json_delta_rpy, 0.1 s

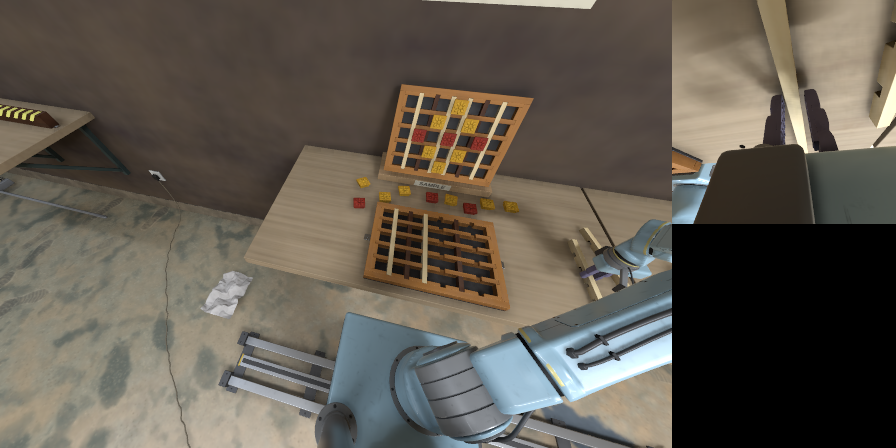R 456 -467 22, 0 -1 -100, 0 -100 1, 21. Base. Camera 11 202 657, 57 14 -81, 24 -97 0

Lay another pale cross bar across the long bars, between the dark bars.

{"arm": {"position": {"x": 0.3, "y": -0.2, "z": -0.7}}}
